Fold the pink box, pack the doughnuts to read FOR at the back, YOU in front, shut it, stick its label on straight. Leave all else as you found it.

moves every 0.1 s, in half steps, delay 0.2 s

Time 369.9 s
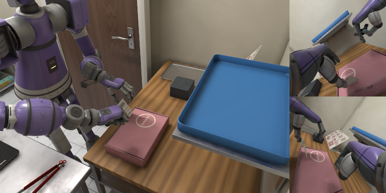C538 R470662414537591521580458544000t521544580i517548624m506543574r490540566e375594365 L470663452549584478424554536056t515503624i521431626m504431626r488431622e414655544

R515512496 L506508476492500488500t501472500i499507497m500500498
R515514494 L506510476492502486500t502458496i499514494m500504497
R515514494 L506510476494502485500t503463493i500515494m500507497
R515514496 L506510478494502487500t502472490i500514495m500511497r500501500
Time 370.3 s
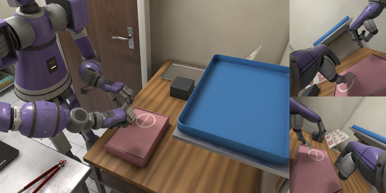C538 R473665413537591521580458544000t521544580i517548624m506543574r490540566e378595366 L471664446557578473430563534013t516469623i520445621m504436623r488432622e412656542

R515512496 L508510477492502488500t502479489i499519495m501519497r500506500
R515512496 L509512479492502488500t502484491i499520494r500512500
R515512496 L508512477492502488500i498520493m500512498r500516500
R515514496 L508512477495500489500t501484493i499517494m499507500r500515500
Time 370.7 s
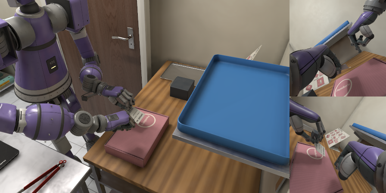C538 R476668412537591521580458544000t521544580i517548624m506543574r490540566e380597367 L473666442564571469437571531000t517462621i520452622m505450622r488441622e412656539

R515514496 L509512479495500489500t501491496i499512496m499503501e495504481
R515514494 L509510479492502488500t500498499i499507498m500501501
R515512494 L509512479492502488500t499501501i499504499m500500501
R515514496 L508512477494502487500t499503501i498502499
